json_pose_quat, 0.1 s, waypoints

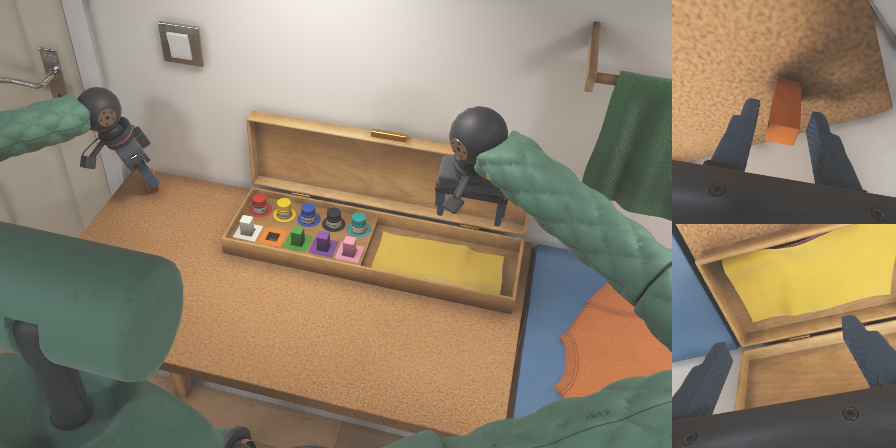R 743 -318 1005, 26 -1 -97, 0 100 0, 90. L 857 390 843, 25 -23 -94, 66 75 -1, 40. Base. Camera -289 -382 1882, 71 21 -67, 29 -96 0
{"right": {"position": [0.743, -0.318, 1.005], "rotation": [0.130, 0.000, 0.992, -0.003], "gripper": 0.090}, "left": {"position": [0.857, 0.390, 0.843], "rotation": [0.161, 0.348, 0.921, -0.064], "gripper": 0.040}, "base": [0.000, 0.000, 0.000]}

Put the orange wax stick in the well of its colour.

{"right": {"position": [0.743, -0.319, 1.004], "rotation": [0.130, 0.001, 0.992, -0.002]}, "left": {"position": [0.857, 0.390, 0.844]}}
